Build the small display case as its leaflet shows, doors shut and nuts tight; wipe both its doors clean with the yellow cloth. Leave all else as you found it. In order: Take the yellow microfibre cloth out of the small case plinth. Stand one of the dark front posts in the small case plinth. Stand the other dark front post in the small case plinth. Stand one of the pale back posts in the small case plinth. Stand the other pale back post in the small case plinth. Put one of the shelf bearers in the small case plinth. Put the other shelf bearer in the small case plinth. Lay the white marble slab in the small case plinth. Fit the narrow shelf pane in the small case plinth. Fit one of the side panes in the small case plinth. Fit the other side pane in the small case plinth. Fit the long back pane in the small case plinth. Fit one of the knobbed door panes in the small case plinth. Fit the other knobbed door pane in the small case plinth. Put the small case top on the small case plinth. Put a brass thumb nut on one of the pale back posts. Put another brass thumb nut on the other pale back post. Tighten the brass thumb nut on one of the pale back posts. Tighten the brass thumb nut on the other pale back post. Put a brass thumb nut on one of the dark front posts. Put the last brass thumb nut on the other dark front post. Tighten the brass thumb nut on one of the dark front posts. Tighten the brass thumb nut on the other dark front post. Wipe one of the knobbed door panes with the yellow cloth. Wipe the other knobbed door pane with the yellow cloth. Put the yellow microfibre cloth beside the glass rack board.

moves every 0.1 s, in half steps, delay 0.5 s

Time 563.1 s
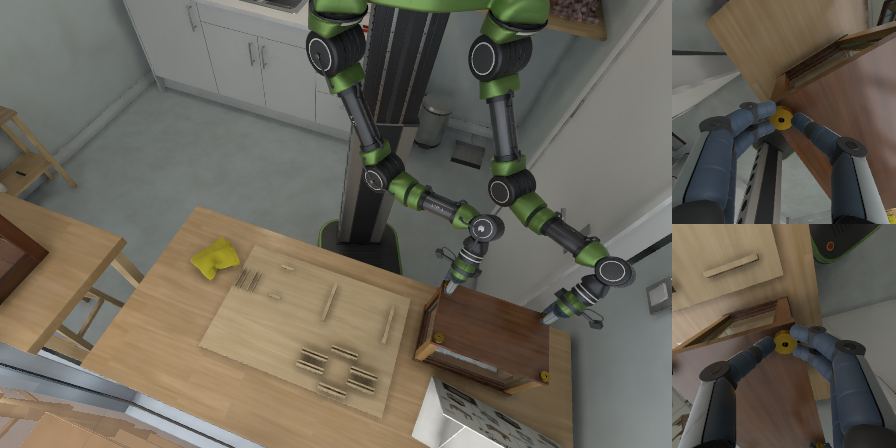C557 R604740358501600501558499582016t500483644i512515646m488516646e552698432 L673740334501600500413501450016t500516644i512484645m488483645e649694419

R498498504502414500500 L498496504500414500500t500500499i500499500
R496500504502388500500 L496498506500388500500t500499499
R496498504500376500500i500502500m500502500 L496496504500378500500
R494498502498374500500i500502500 L496496504500374500500
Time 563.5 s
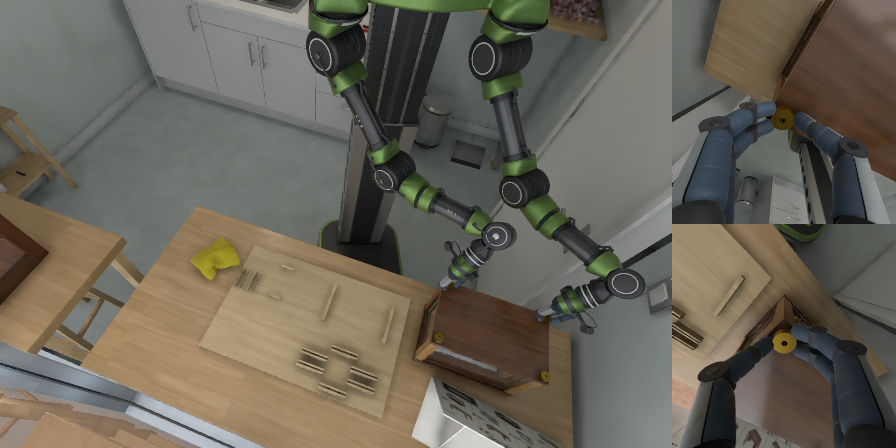C557 R604739358500600500587501550020t500480645i512517646m488517646e558692427 L673739334500600499400500491020t500520645i512483645m488482646e652687413

R496498502498372498500i500502500m500502500 L496496502498372500500
R496498500498372498500t500499500 L496498502498372500500
R496496500498378498500t500502501i500497501m500497501 L496498502496378500500t500499501i500501501m500502501
R498496500498404498500t500503501i500496501 L496498500496404500500t500503501i500502501m500503501
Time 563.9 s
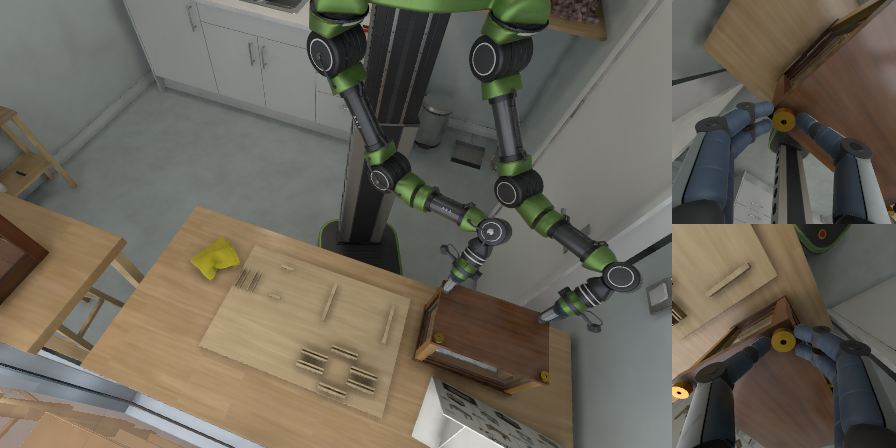C557 R605739358500600501563499578025t500478645i512519646m488520646e554697431 L674739334500600500410500456024t500521644i512480645m488480646e650693418

R498496500498438498500t500504500i500495500m500496500 L496498502496438500500t500503501i500503501m500503501
R498498502498476498500t500501500i500498500m500499500 L498496500498476500500t500501501i500501501m500501500
R498500502498506500500t500505498i500496498m500496498 L498498502500506500500t500493498i500504499m500505498
R498500502500548500500t500512496i500491497m500491497 L498498502502548498500t500483494i500511496m500512495
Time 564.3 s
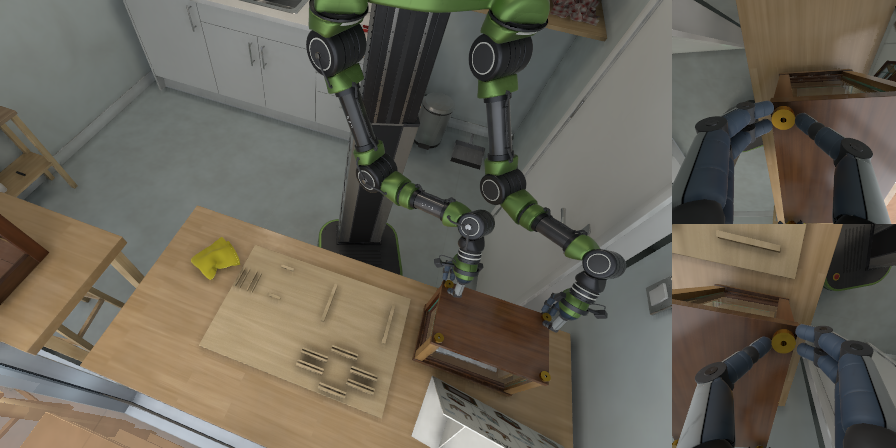C557 R605740358499600501497499600027t500478645i512522646m488522646e546704436 L674739334500600501461501408023t500521644i512480645m488480646e644701426

R498500502500586500500t500517492i500486494m500487495 L498498502500586498500t500475489i500518492m500519492
R498498502500612500500t500518492m500487495 L498498502500612500500t500480491i500516493m500516493
R498498504498624500500t500516493m500488496 L500496502500624500500i500516494m500517494
R498496504498628500500t500517493i500487495m500488496 L500496502498628502500
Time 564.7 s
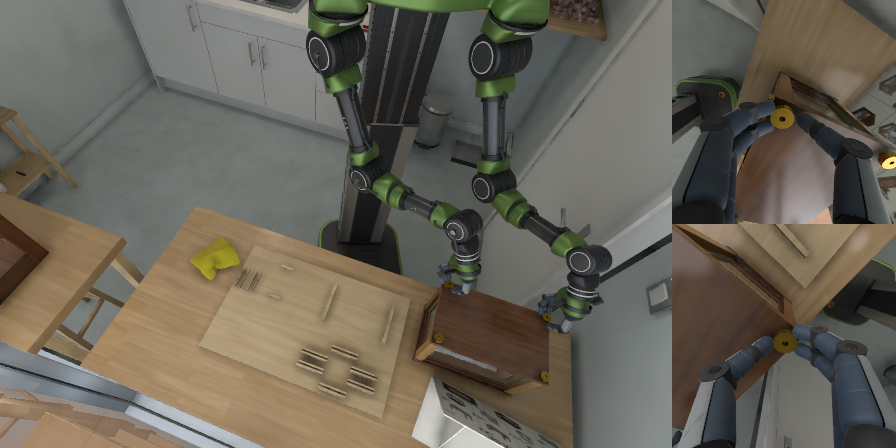C557 R605739358500600500456500590021t500480645i512518647m488518647e542706437 L673739334500600500503500400024t500523645i512482647m488482647e640704429

R500496504498628500500t500518492m500487495 L500496502498630502500
R500496502498630502500 L500496502498630502500
R500496502500624502500t500514495i500490497m500490497 L500496500500624502500t500486495i500511496m500512496
R500496502500598502500t500505498i500496499m500497499 L500496500500598502500t500495499i500504499m500504499
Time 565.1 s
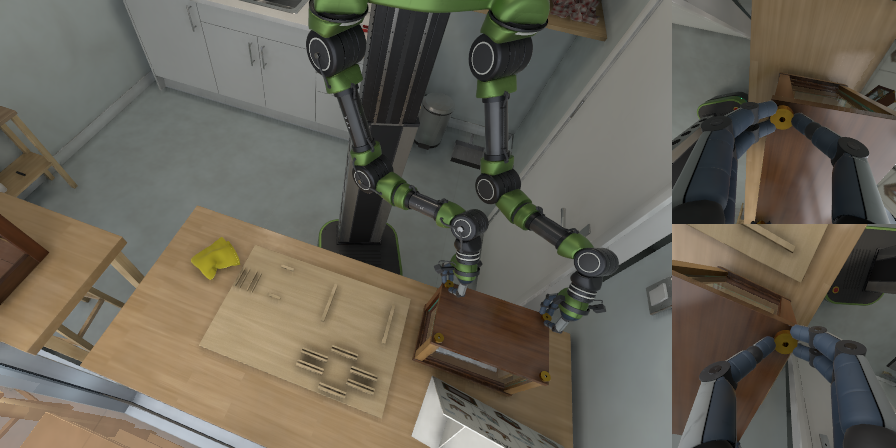C557 R604740358500600501490499600016t500483644i512515646m488516645e545704436 L673739334501600501467501406015t500517643i512484646m488484646e643702427

R500496502500564502500t500499500i500501500m500501500 L498496500500566502500t500501500i500499500m500499500
R500496502500534502500t500498500i500502500m500503500 L498496500500534502500t500501500i500497500m500498500
Rt500498500i500503500m500504500 Lt500502499i500496500m500496500
Rt500498500
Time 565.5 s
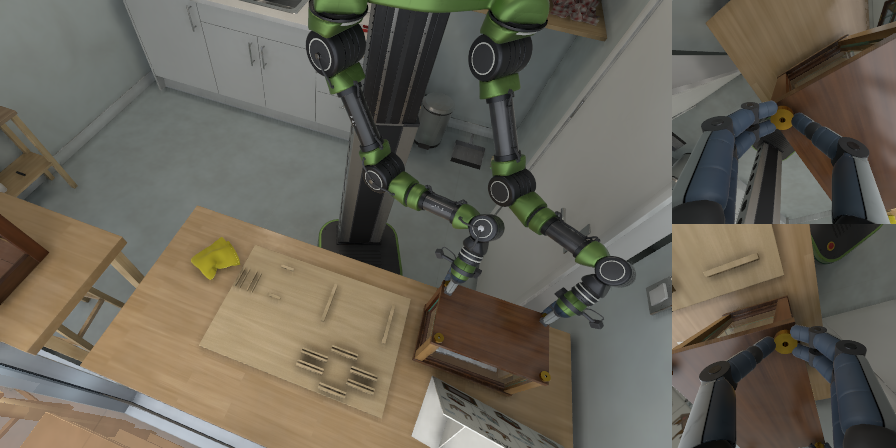C557 R604740358501600500558499582016t500483644i512515646m488515645e552698432 L673739334501600500413501450015t500517643i512485646m488485646e649694419

L498496502500502500500
hold
Ri500502500m500501500
R496498504500496500500i500503500m500502500 L498496504500496500500
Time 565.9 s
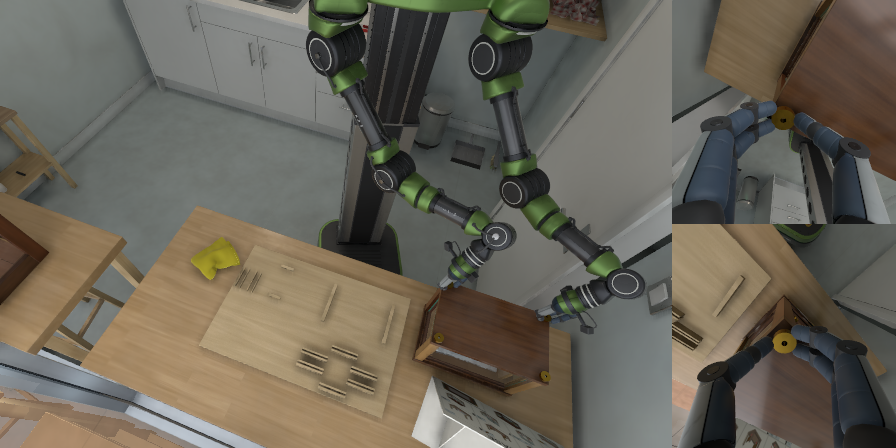C557 R604739358500600500587500549020t500480645i512517646m488517646e557692427 L673739334500600500400500492019t500520644i512483646m488483646e652687413

R496498504500488500500t500499500 L498498504500488500500
R498500502500464500500t500498501m500502501 L498498504500464500500
R498500502500430500500i500501501 L498498504500430500500
R498498504500400500500 L498498504500400500500
R496498504500382500500i500501500 L496498504498382500500
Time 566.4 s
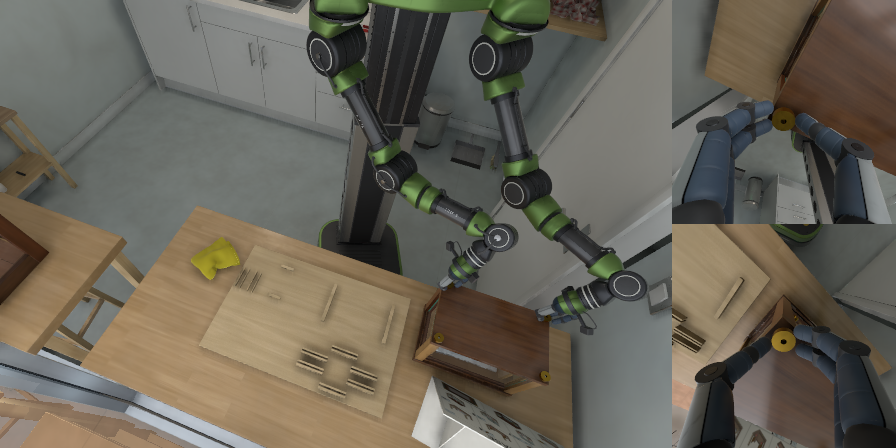C557 R605739358500600500588500547025t500478645i512519646m488520646e558691426 L673739334500600500400500494024t500521643i512480646m488480646e652687412

R496496504498374498500 L496498504498374500500
R496498502498372498500 L496496502498372500500
R496498502498372498500 L496496502498372500500
R496498500498372500500 L496498502498372500500
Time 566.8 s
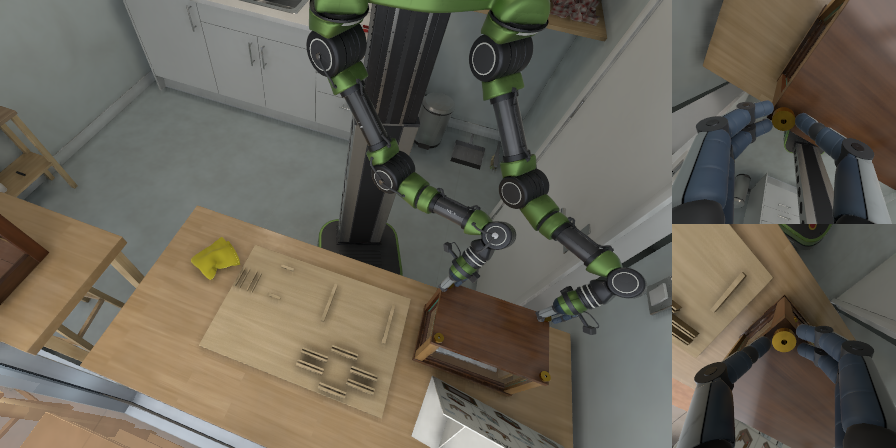C557 R605739358500600501579500561029t500476645i512522646m488522646e556693428 L674739333500600500402500478024t500521643i512480646m488480646e651689415

R496498500498390498500t500505500i500495500m500495500 L496498500498390500500t500499502i500503501m500504500
R498498500498420498500 L496496500496420500500
R498496500498458498500t500505500m500495500 Li500504500
R498498500498490498500t500502500i500499500m500499500 L498498502498490498500t500496501i500503500m500499500
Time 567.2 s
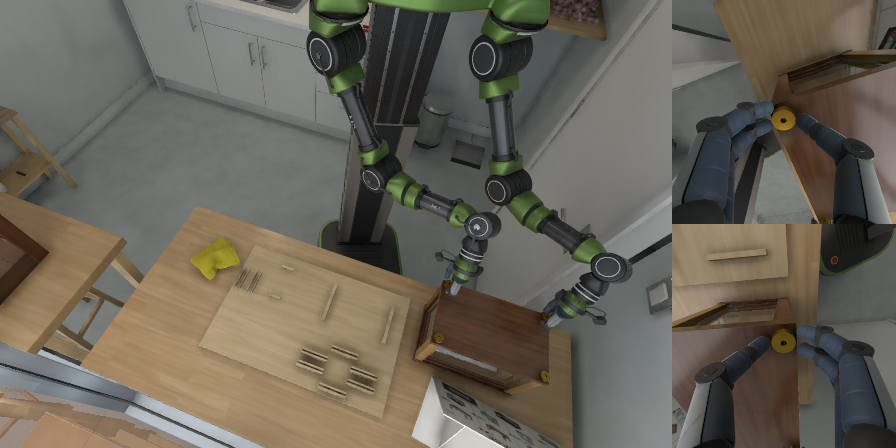C557 R605739358500600501523499597030t500476646i512523646m488523647e548701435 L674739334500600501438501422024t500521643i512480646m488480646e646699424

R498498502500528500500t500506498i500496499m500496499 L498498502500528498500t500498499i500503499m500502499
R498498502500568500500t500513494i500491496m500490496 L498498502502568500500t500492497i500507498m500507498
R498498504500600500500t500518492i500487495m500486494 L498498502502600500500t500487494i500512495m500512496
R498498504498618500500t500516493i500489496m500488495 L498498502500620500500t500486494i500513495m500512496
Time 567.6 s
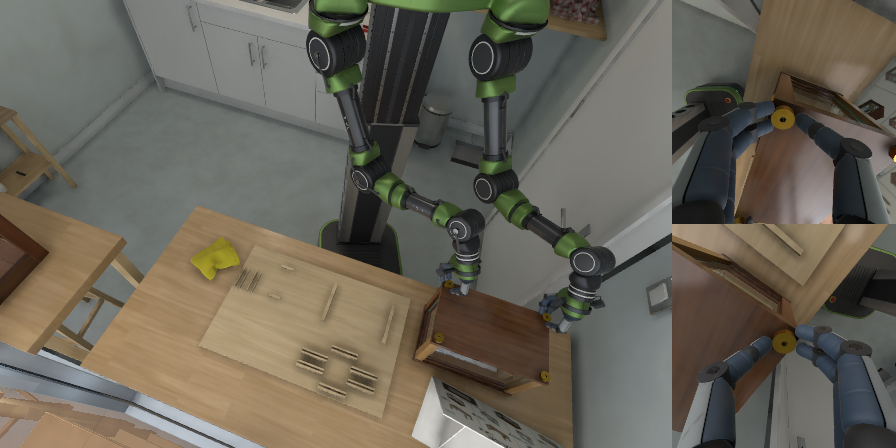C557 R605739358499600501461499592023t500479646i512520646m488519647e542705437 L673739334499600500496500400022t500521645i512482647m488482646e641703428

R498496504498626500500t500517493i500488496m500487495 L498496502498626500500t500486494i500513495m500512496
R498496504498630500500t500518492 L498496502498628502500t500486495m500513496
R500496502498630502500i500488496m500487495 L498496502498628502500t500485494i500513495m500513495
R500496502498630502500 L498496502500628502500
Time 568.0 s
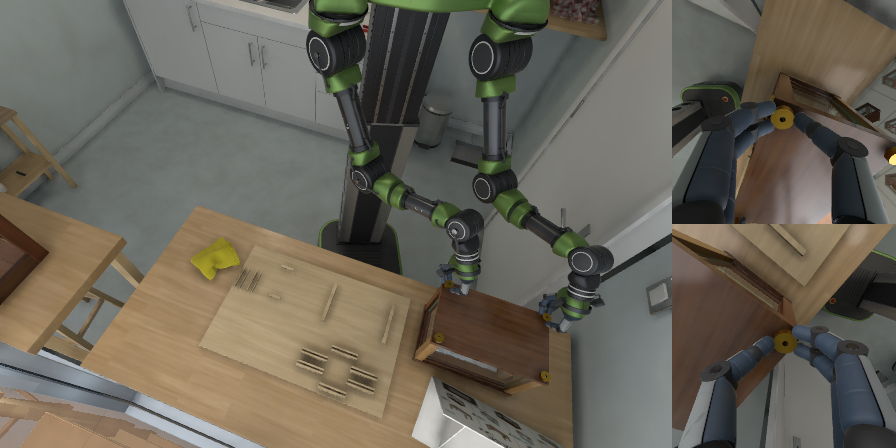C557 R605739358500600501468499595018t500482645i512517646m488517646e543705437 L673739334500600500489500401018t500519645i512483647m488483646e641703428

R500496502498612502500t500509497i500494498m500493498 L498496502500612502500t500492497i500506498m500507498
R500496502498582502500t500499500i500499500m500499500 L498494502500582502500t500499500i500499500m500500501
Rt500498500i500501500m500501500 Lt500501500i500498500m500498500
R500496502500512502500t500498500i500503500m500503500 L498496502500512502500t500502500i500497500m500497500
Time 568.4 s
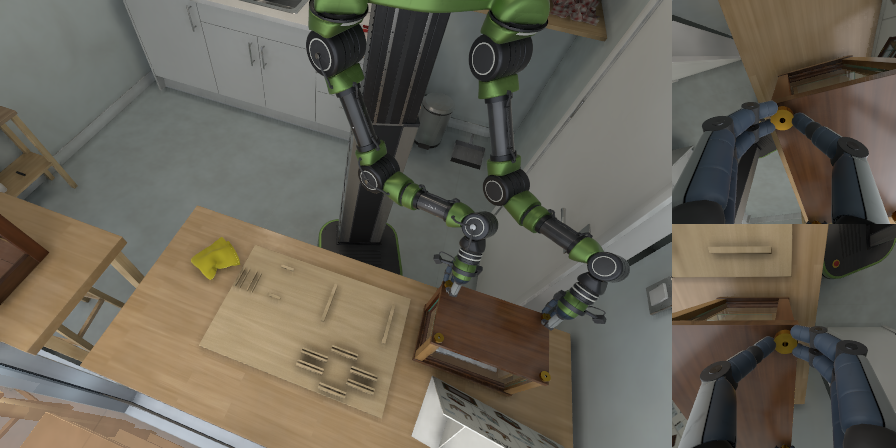C557 R604740358501600501533499594016t500483644i512516645m488516646e549701434 L673739334501600501430501429016t500517644i512485646m488484646e647698423

R498498502502474500500t500498500i500503500m500504500 L498498502500474500500t500503500i500497500m500496500
R498498502502434500500 L498498502502432500500i500497500m500497500
R498498504500400500500 L498498504500400500500
R496498504500382500500 L498496504500380500500i500497500m500498500
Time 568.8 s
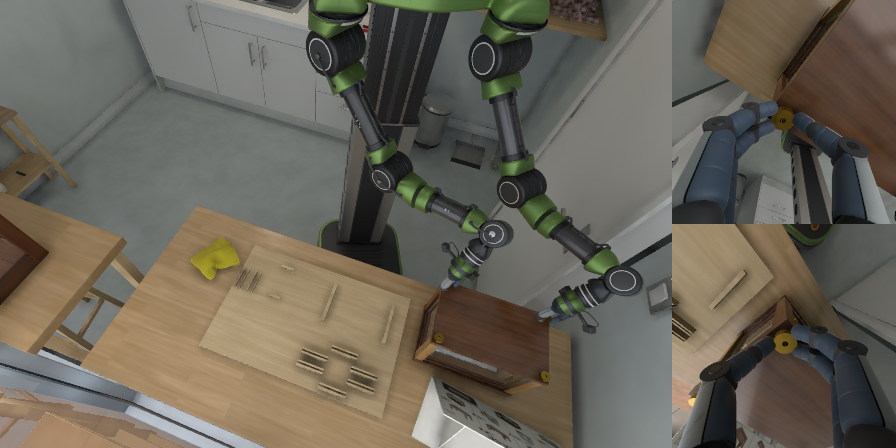C557 R604740358500600500583500556017t500482645i512516646m488516646e556693428 L673739334501600500401500484017t500518644i512484646m488484646e651689414

R496498504498374500500t500499500i500502500m500502500 L496496504498374500500t500501500i500497500m500498500
R496498502498374500500 L496496504498372500500
R496498502498372498500t500499500 L496498502498372500500t500501500
R496498500498372498500i500501500 L496498502498372500500m500499500
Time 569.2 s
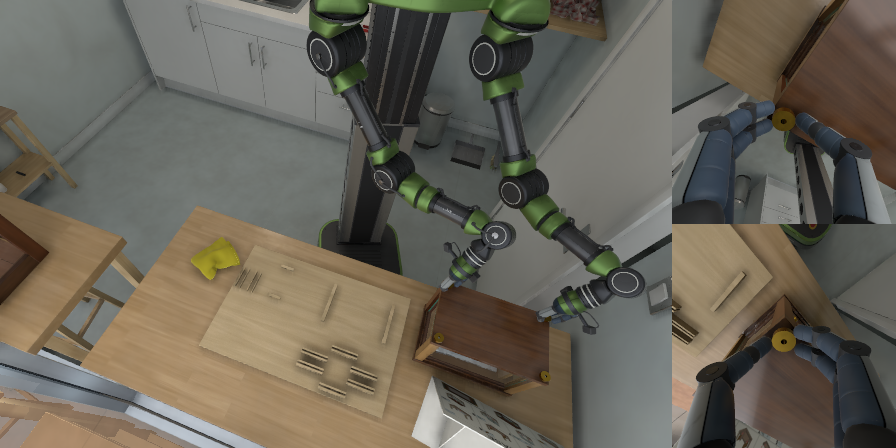C557 R605739358500600500579500561024t500478645i512519646m488519646e556693428 L674739333500600500402500478024t500522645i512481646m488480647e651689415

R496498500498390498500t500504501i500497501m500496501 L496498500498390500500t500496500i500504500m500505500
R496498500498420498500 L496496500496420500500
Rt500504500i500496500 Li500504500m500505500
R498498502498490500500i500499500m500499500 L498498502498490498500t500496500i500504500m500504500
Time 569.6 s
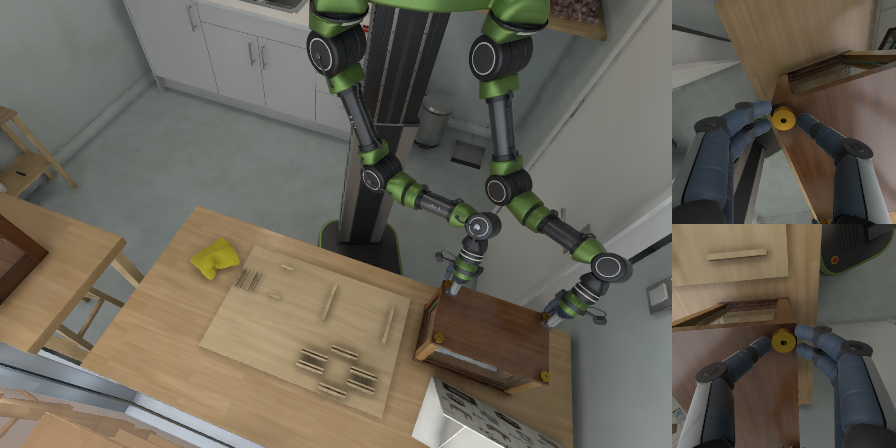C557 R605739358499600501523499597026t500478645i512521646m488521646e549701434 L674739334500600501438501422028t500523645i512478646m488478647e646699424

R498498502500528500500t500506498i500496499m500496499 L498498504500528498500t500496499i500503499m500504499
R498498504500568500500t500510496i500493498m500492497 L498498504502568500500t500486494i500511496m500512495
R498498504500600500500t500507498i500496499m500495498 L498498502502600500500t500478489i500517493m500518492
R498498504500618500500t500507498i500496499m500495498 L498498502500620500500t500482492i500513495m500514494
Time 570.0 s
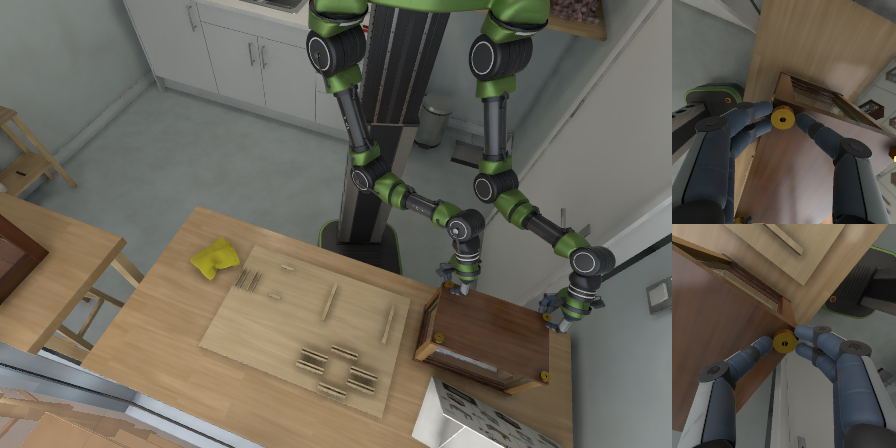C557 R605739358499600500462499592023t500480646i512520647m488519647e542705437 L673739334499600500496500400023t500520645i512480646m488481647e641703429

R498496502498626500500t500509497i500496498m500494498 L500496502498628500500t500481492i500515495m500515495
R498498502498630500500t500510496i500495498m500493498 L500496502498630502500t500481492m500515494
R500498502498630502500t500511495i500494497m500492497 L500496502498630502500i500515494m500516494
R500496502498630502500t500513495i500493498m500491497 L500496500500630502500m500515494
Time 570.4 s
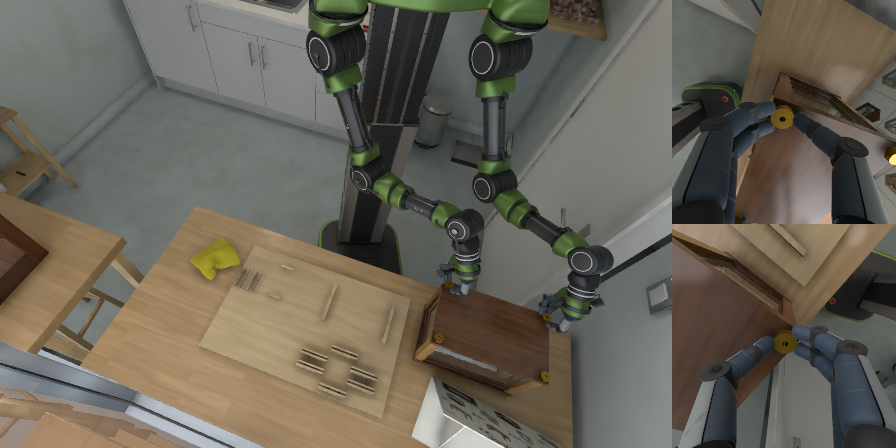C557 R604739358500600500468499595018t500482645i512517646m488517647e543705437 L673739334500600500489500401017t500518645i512483646m488484646e641703428

R500496502498612502500t500506498i500496499m500495499 L500496500500612502500t500490496i500508497m500508497
R500496502500582502500t500500501i500500501m500500501 L500494500500582502500t500499500i500500501m500500501
R500496502500548502500t500498500i500501500m500502500 L500494500500548504500t500501500i500498500m500498500
Rt500497500i500503500m500503500 L500496500500524502500t500502500i500497500m500497500
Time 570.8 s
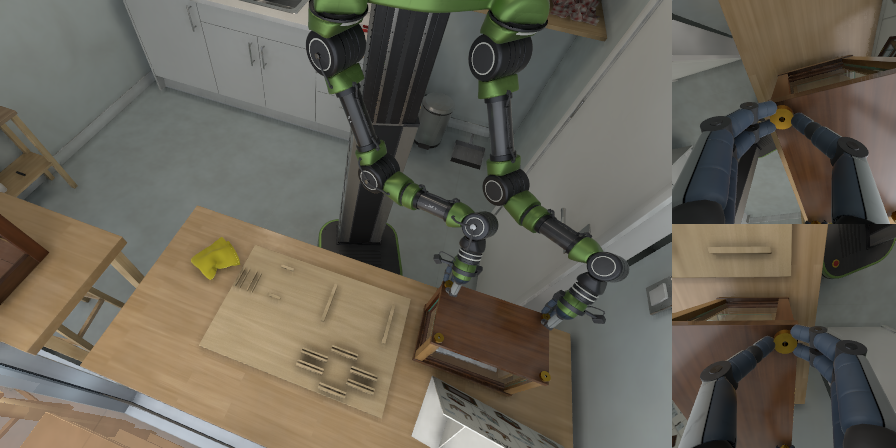C557 R604740358501600501534499594017t500482645i512516646m488517646e549701434 L673740334501600501430501429015t500517644i512484646m488485646e646698423

Rt500497499i500504499m500504499 Lt500502499i500497499m500497499
Rm500504500 L498496502i500497500
Rt500498500i500502500
Ri500502500m500502500
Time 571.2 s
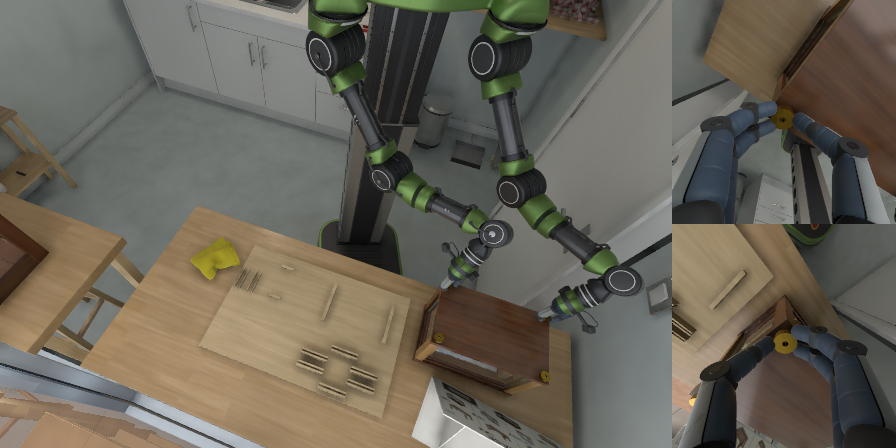C557 R604740358500600500583500556018t500482645i512516646m488517647e557693428 L673739334501600500401501484017t500518644i512484646m488484646e651689414

Ri500502501 Lt500499500
R498498502500492500500m500501500 L498498502500492500500
R498500502500480500500 L498498502500480500500
R498500502500446500500 L498498502498446500500
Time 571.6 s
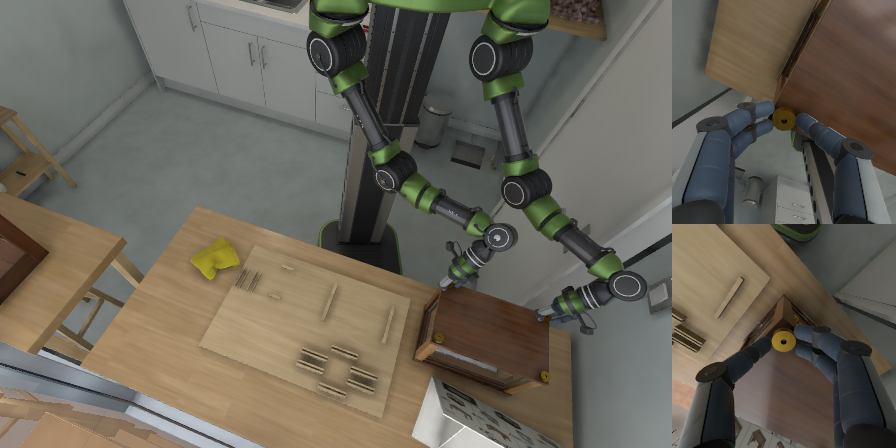C557 R605739358500600500588500547026t500478645i512520645m488521646e558691427 L674739334500600500400500494024t500522644i512480645m488481646e652687412

R498498504500414500500t500499500 L498498504498414500500
R496498504500388500500 L498498506500388500500
R496496504500378500500 L496496506500378500500
R496498502498374500500 L496496504498374500500
R496498502498372498500 L494498502498372500500
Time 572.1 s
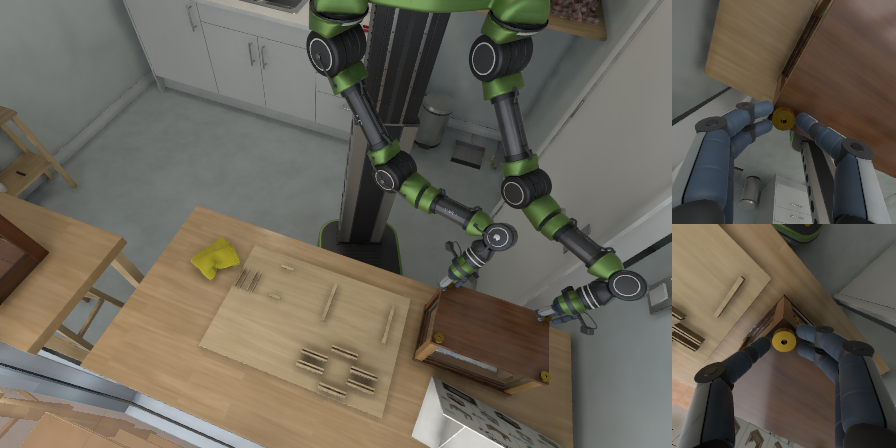C557 R605739358500600500586500551029t500477645i512522646m488522646e558692427 L673739333500600500400500491024t500521644i512480646m488480646e652687413

R496498500498372498500 L496498500498372500500
R496498500498378498500t500503500i500496500m500496500 L496498500498378500500t500499502i500502501m500502501
R498496500498406498500t500504500i500495500 L496496500496404500500i500503501m500503501
R496498500498438498500m500496500 L496496502496438500500t500498501
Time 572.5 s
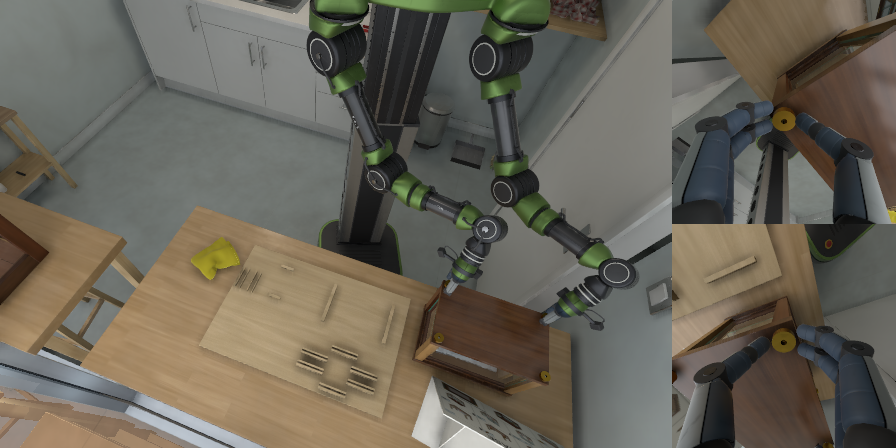C557 R605739358500600501548499588029t500476645i512522646m488522646e552699432 L674739334500600501419501441024t500521644i512480646m488480646e648695420

R498498502498474498500t500504500i500496500m500496500 L498496502498474498500t500499500i500501500m500501500
R498498502500506500500t500504500 L498498502500506498500t500494498i500504499m500504499
R498498502500548500500t500504499i500496499m500497499 L498500502500548498500t500488495i500509497m500509497
R498498502500586500500t500514494i500489496m500490496 L498498502500586500500t500483493i500513495m500513495
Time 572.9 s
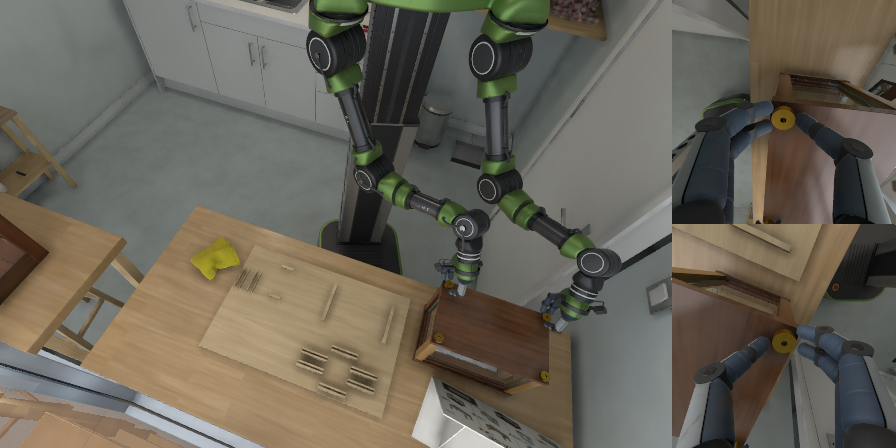C557 R605739358499600501479499598028t500476645i512522646m488522646e544705436 L673739334500600501477501403023t500521644i512480646m488480646e642702427

R498500502500612500500t500521490i500483493m500483493 L498498502500612500500
R500498504498624500500t500516493i500487495m500487495 L498496502500624500500i500512495
R500496504498628500500t500518493i500486495m500486495 L500496502500628502500i500513496m500512496
R500496504498628502500t500517493 L500496502500630502500
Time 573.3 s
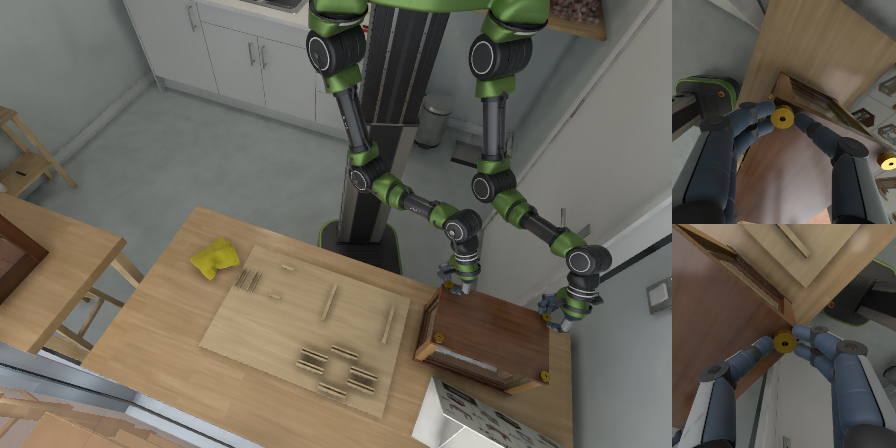C557 R605739358500600500456500590020t500480645i512517647m488518647e541706437 L673739334500600500501500400020t500519645i512482647m488482647e640704429

R500496502498630502500i500487495 L500496502500630502500t500485494
R500496502498624502500t500513495i500491497m500490497 L500496502498624502500t500488496i500509497m500510497
R500496500498598502500t500505499i500497499m500497499 L500496500500598504500t500496499i500503499m500503499
R500496500498564502500t500499500i500501500m500501500 L498496500500564504500t500501500i500499500m500499500
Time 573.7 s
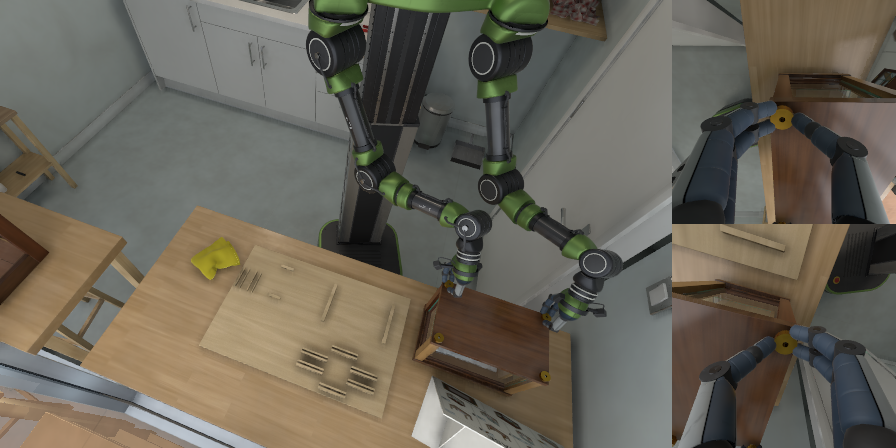C557 R604740358500600501508499600016t500483644i512515646m488516646e546703435 L673740334501600501451501413016t500517644i512484646m488484646e644700425

R500496500500526502500t500498500i500502500m500502500 L498496500500526502500t500501500i500497500m500497500
R500498500500494500500t500497500i500502500m500503500 L498498500500494500500t500502500i500496500m500496500
R500498502502452500500i500502500m500503500 L498498502500452500500t500502499i500496500
R498498504502414500500 L498498504500416500500m500498500
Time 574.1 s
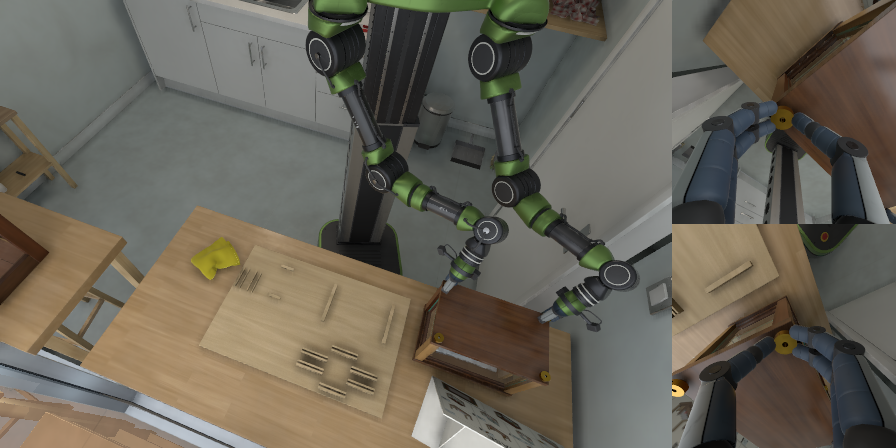C557 R604740358500600500571499570016t500482644i512515646m488516646e554696430 L673739334501600500406501466016t500517644i512484646m488484646e650692417

R496498506500388500500i500501499 L498496506500390500500t500501499
R496498504498378500500t500501500 L496496506500378500500m500499500
R494498504498374500500t500500499i500503500m500501500 L496496504498374500500
R496498502498374500500 L494498502498372500500i500499500m500499500
